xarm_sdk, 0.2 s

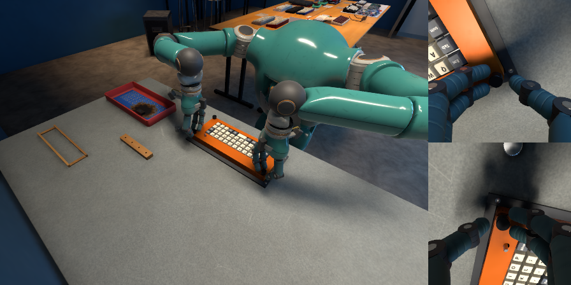R 516 -140 45, 0 -1 -100, -96 -28 0, 21, tips 0 -20 146, 12 18 147, -12 18 146. L 515 137 45, 0 0 -100, 48 88 0, 20, tips 0 19 145, 12 -18 147, -12 -18 147. Base. Camera 889 248 501, -56 -45 -69, -63 77 1
right.set_servo_cartesian([515.9, -140.1, 45.5, 179.8, -0.7, -73.5])
right.set_gripper_position(141)
right.move_thumb(0.0, -19.9, 145.6)
right.move_index(11.5, 18.1, 146.7)
right.move_middle(-11.5, 18.2, 146.4)
left.set_servo_cartesian([514.8, 137.1, 45.4, 180.0, -0.1, 151.6])
left.set_gripper_position(137)
left.move_thumb(0.0, 19.1, 145.5)
left.move_index(11.5, -18.2, 146.7)
left.move_middle(-11.5, -18.3, 146.5)
base.move(0.0, 0.0, 0.0)

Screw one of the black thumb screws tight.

right.set_servo_cartesian([515.6, -139.6, 42.0, 179.8, -0.6, -73.5])
right.set_gripper_position(144)
right.move_index(11.5, 18.4, 146.8)
right.move_middle(-11.5, 17.7, 145.9)
left.set_servo_cartesian([514.2, 137.0, 42.3, 180.0, -0.1, 151.5])
left.move_thumb(0.0, 19.6, 145.2)
left.move_index(11.5, -18.0, 146.9)
left.move_middle(-11.5, -18.4, 146.5)
